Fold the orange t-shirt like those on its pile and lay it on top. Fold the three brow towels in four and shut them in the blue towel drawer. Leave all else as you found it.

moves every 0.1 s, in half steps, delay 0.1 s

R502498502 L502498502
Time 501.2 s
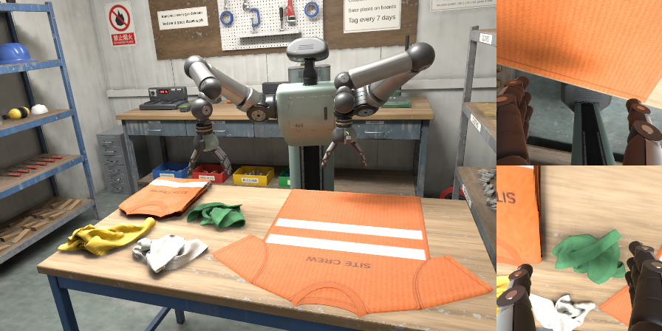C519 R455620585500600500599500488126t500425645i523574647m500574647r477574647e445531658 L585626597501600500401501512126t500576645i523426647m500426647r477426647e655533609

R502496502 L502496502
R502488502e503490496 L502490502e498492498
R502478502e501480496 L502480502e498482498
R502468502e501472494 L502470502e498472498
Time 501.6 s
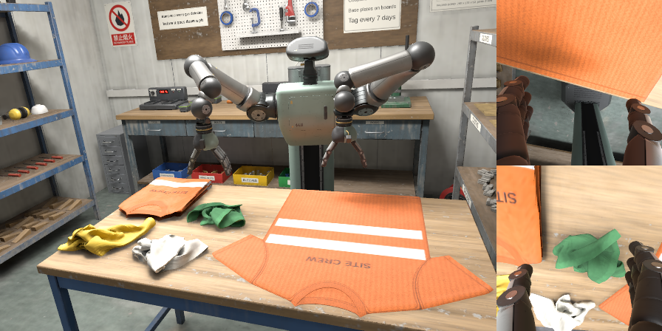C519 R455618585500600500599500488126t500425645i523574647m500574647r477574647e445530658 L585625597501600500401501512126t500576645i523426647m500426647r477426647e655532609

R502462502e501464494 L502462502e498466498
R502454502e503456494 L502454500e500458500
R502446502e505452497 L502448502e500454502
R504448503e505456497 L502450502e500456502
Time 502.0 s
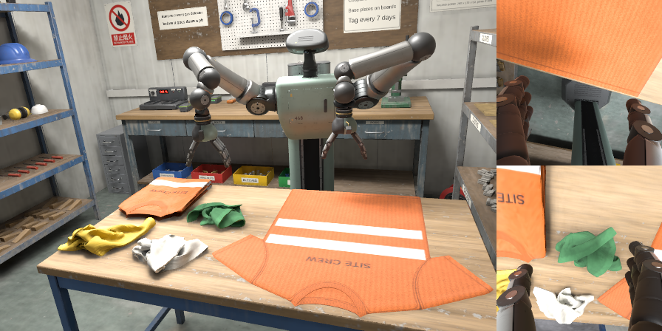C519 R455609585500600500599500488126t500425645i523574647m500574647r477574647e445522658 L585616597501600500401501512126t500576645i523426647m500426647r477426647e655524609

R504454503e503460494 L502456502e498460500
R502460502e503460494 L502460502e498462498
R502458500e503458494 L502458502e498460498
R502456500e503458494 L502458502e500460498
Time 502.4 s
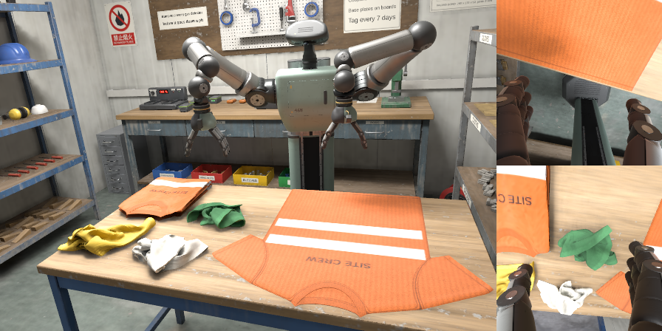C519 R455600585500600500599500488126t500425645i523574647m500574647r477574647e446512658 L585606597501600500401501512126t500576645i523426647m500426647r477426647e655515609

R502458502e501460494 L504460503e498460498
R502458502e501460496 L504458503e498460498
R502456502e503458496 L502456502e498460500
R502456502e503460496 L502458502e498460500
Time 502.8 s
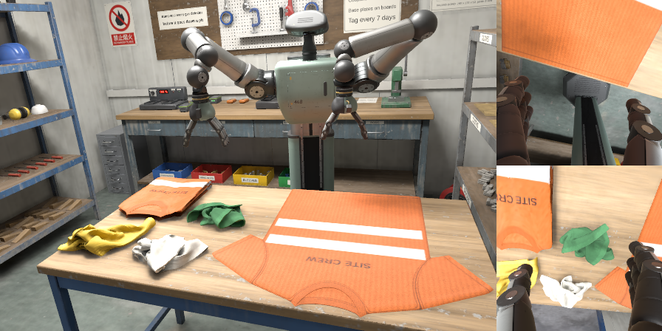C519 R455590584500600500599500488126t500425645i523574647m500574647r477574647e446503658 L585597597501600500401501512126t500576645i523426647m500426647r477426647e655506609

R504458503e501462494 L502460500e498462498
R504460503e501462494 L502462500e499462496
R502460502e501460494 L502460502e498462498
R502458502e503458494 L502456502e498460500
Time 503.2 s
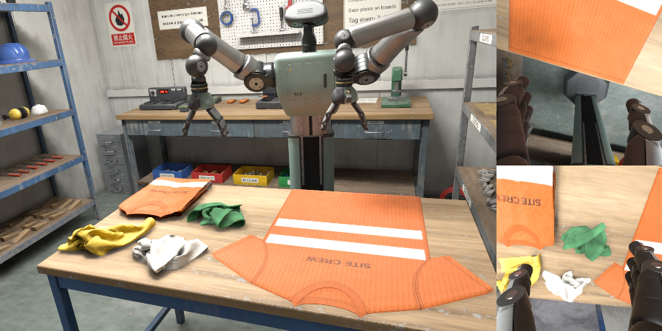C519 R455582585500600500599500488126t500425645i523574647m500574647r477574647e446495658 L585588597501600500401501512126t500576645i523426647m500426647r477426647e655497609

R502458502e503460494 L502458502e498460498
R502458502e501460494 L502460502e498462498
R502456502e503460494 L502458502e498460498
R502458502e503460494 L502458502e498460498
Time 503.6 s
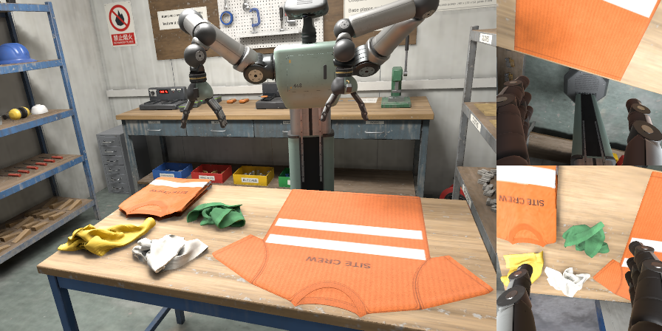C519 R455573585500600500599500488126t500425645i523574647m500574647r477574647e446486658 L585579597501600500401501512126t500576645i523426647m500426647r477426647e655488609

R504460503e501460494 L504460503e498462498
R504456503e501460494 L504458503e500460498
R502454502e503458494 L502456502e498458498
R502460502e501460494 L502460502e498460498
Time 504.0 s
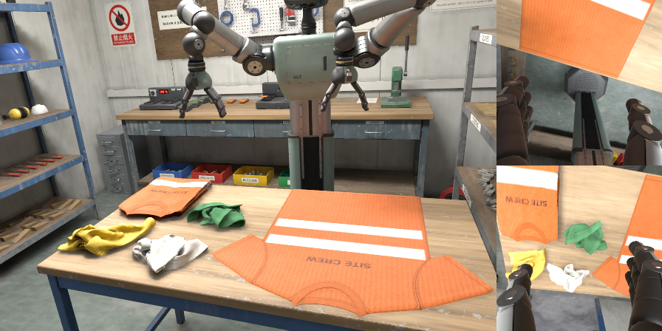C519 R455564584500600500599500488126t500425645i523574647m500574647r477574647e445477658 L585570597501600500401501512126t500576645i523426647m500426647r477426647e655479609

R502466502e499462494 L502468502e497464495
R504474503e499470494 L502476502e497472493
R502484502e501482494 L502486502e499484496
hold
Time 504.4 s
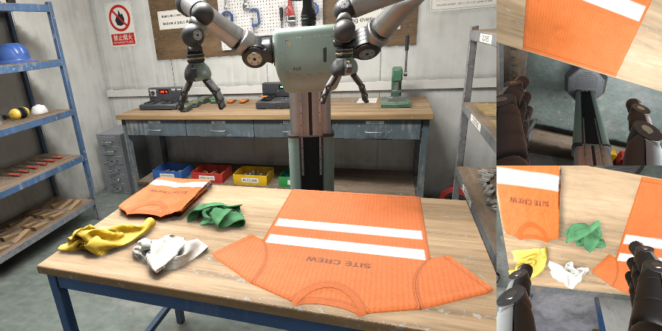C519 R455557585500600500599500488126t500425645i523574647m500574647r477574647e445469658 L585564597501600500401501512126t500576645i523426647m500426647r477426647e655471609

R502496502
L502496502
hold
hold
hold
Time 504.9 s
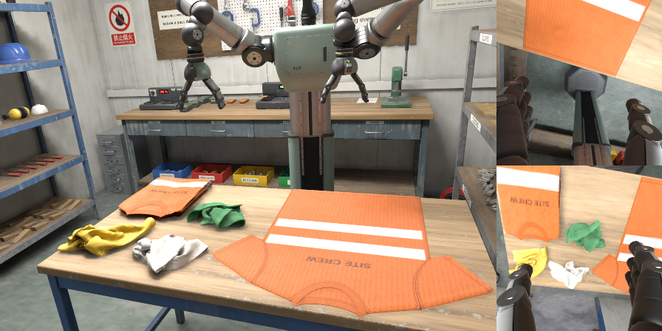C519 R455557585500600500599500488126t500425645i523574647m500574647r477574647e445468658 L585564597501600500401501512126t500576645i523426647m500426647r477426647e655471609

R500500502
R493506505500498502500
R486516508
R478524510500496502500e496504501
R471532515500494502500e495502505
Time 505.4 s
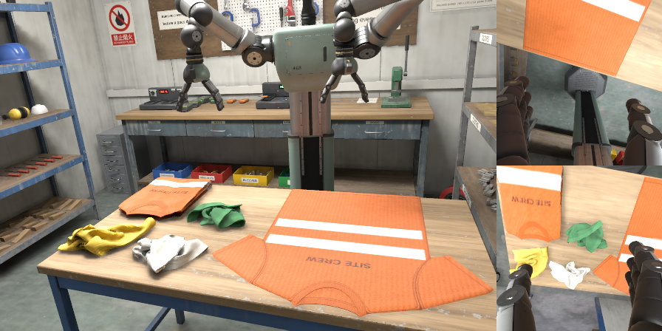C519 R453559585499600500599501489126t500425645i523574647m500574647r477574647e444469658 L585564597501600500401501512126t500576645i523426647m500426647r477426647e655470609

R464538520500492502500e493506507
R459548525500492502500e490510508
R456556531500492502500e488512510
R452562538500490502500e485512514
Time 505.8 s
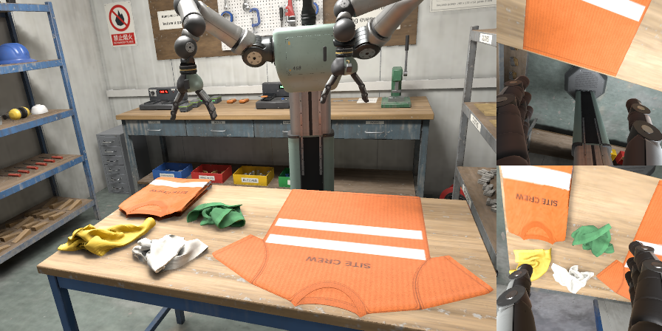C519 R445568589498600501600502494126t500425645i523574647m500574647r477574647e442470660 L585564597501600500401501512126t500576645i523426647m500426647r477426647e655471609

R449568546500488502500e483514515
R450574554500488502500e483516515
R452580562500488500500e482516519
R455582569498490500500e482518521
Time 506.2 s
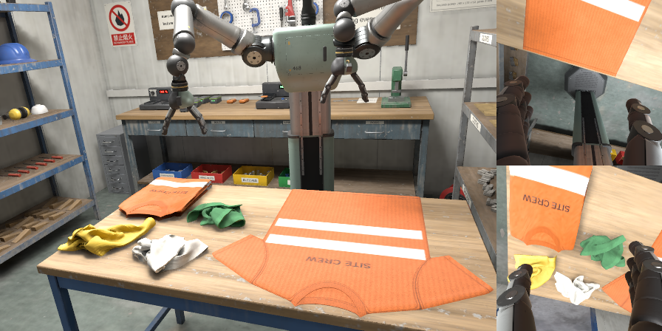C519 R434584598497600500600503503126t500425645i523574647m500574647r477574647e438473664 L585564597501600500401501512126t500576645i523426647m500426647r477426647e655470609

R459586580498490500500e480522523
R468584588498488498500e479524525
R475586595498488498500e482524523
R481586602498490498500e482524523
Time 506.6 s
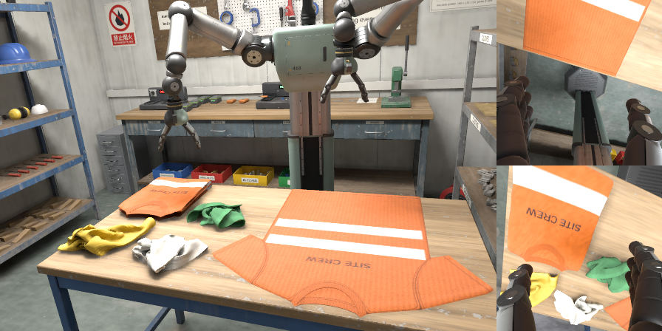C519 R424603614499600500599501511126t500425645i523574647m500574647r477574647e434478670 L584564597501600500401501512126t500576645i523426647m500426647r477426647e655470609

R491582608498492498500e481526525
R500578612497494495500e483524527
R508572613497494495500e482528529
R514566614498494498500e482530529
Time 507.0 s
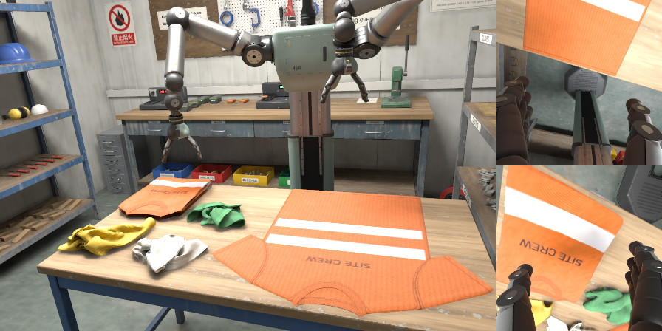C519 R422621637502600498598499517126t500425645i523574647m500574647r477574647e430483676 L584564597501600500401501512126t500576645i523426647m500426647r477426647e655471609

R524560616498496498500
R530552615
R533542610498500500500
R536536606e489524525
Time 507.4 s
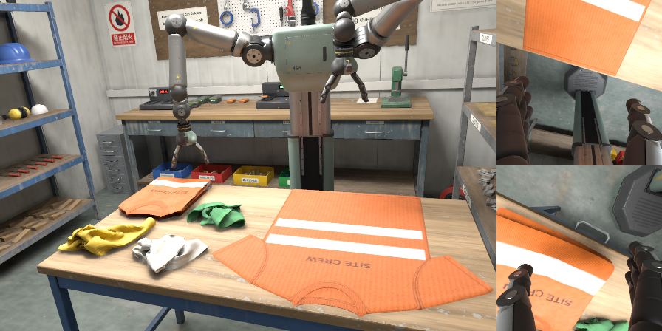C519 R426635662504600497598497521126t500425645i523574647m500574647r477574647e427489682 L584564597501600500401501512126t500576645i523426647m500426647r477426647e655471609

R539528601500502500500e491524529
R540522595e493522527
R539516588500502502500e494520523
R538510584502504502500e494518519
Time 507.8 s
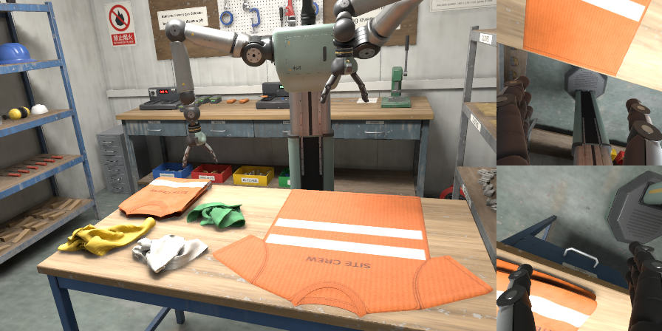C519 R433642684504600496598497520126t500425645i523574647m500574647r477574647e425494688 L585564597501600500401501512126t500576645i523426647m500426647r477426647e655471609

R535506575502504502500e495516517
R531502567502504502500e497516518
R530498558504502503500e498512514
R526498549504502503500e498512510
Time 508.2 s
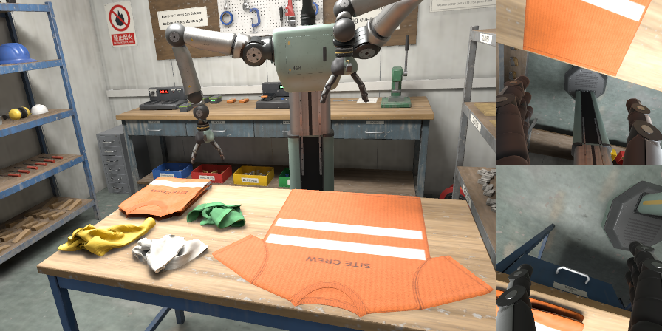C519 R440644700502600497599498517126t500425645i523574647m500574647r477574647e424497692 L584564597501600500401501512126t500576645i523426647m500426647r477426647e655471609

R521498542e498510510
R518496534502502502500
R514496525502502502500
R509496518
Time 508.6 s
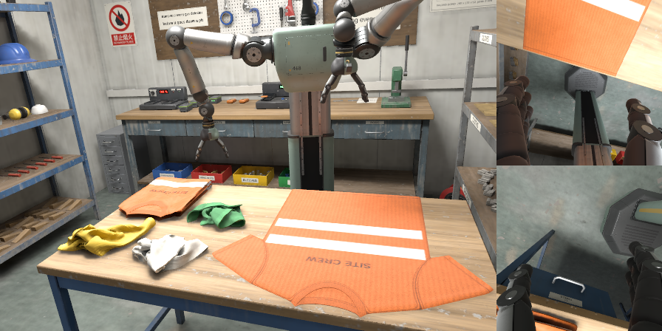C519 R445643709500600499599500516126t500425645i523574647m500574647r477574647e423500694 L584564597501600500401501512126t500576645i523426647m500426647r477426647e655471609

hold
hold
hold
hold
hold
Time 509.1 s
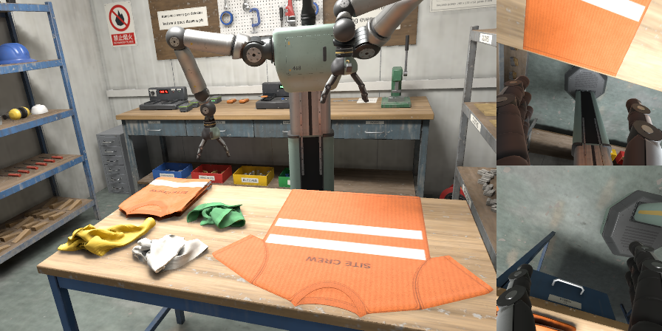C519 R446643711500600500599500515126t500425645i523574647m500574647r477574647e423500694 L584564597501600500401501512126t500576645i523426647m500426647r477426647e655471609

R503498505
hold
R504498503
hold
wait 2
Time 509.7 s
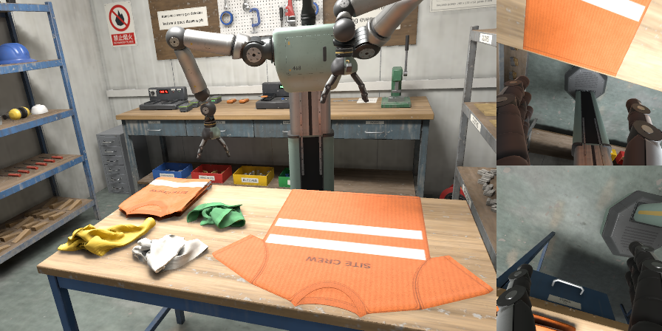C519 R446643712500600500599500515126t500425645i523574647m500574647r477574647e423500694 L584564597501600500401501512126t500576645i523426647m500426647r477426647e655471609

Re503494517
Re505490529
Re506490534
Re508490536
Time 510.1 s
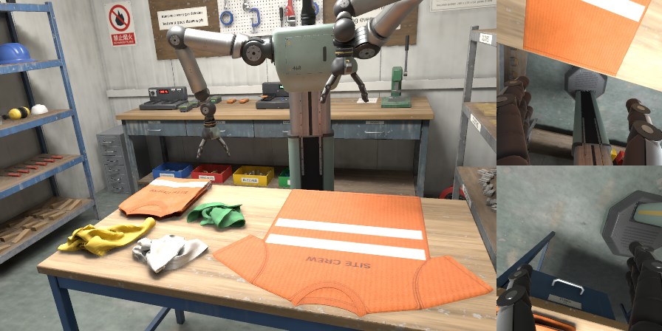C519 R446643712500600500599500515126t500425645i523574647m500574647r477574647e424499697 L584564597501600500401501512126t500576645i523426647m500426647r477426647e655471609

Re509490538
R502498500e510492536
Re510492536
Re511494539
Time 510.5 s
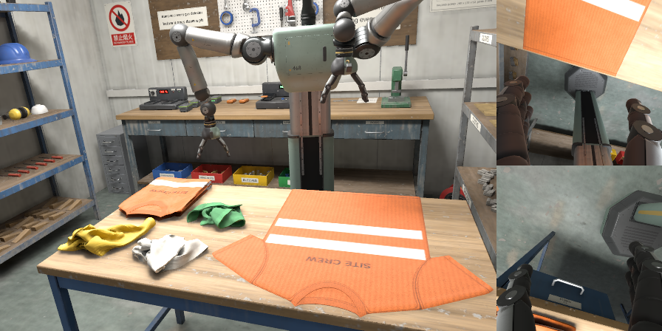C519 R446643712500600500599500515126t500425645i523574647m500574647r477574647e426497705 L585564597501600500401501512126t500576645i523426647m500426647r477426647e655471609

Re513496541
R502498502e516496546
Re518498548
Re520500548
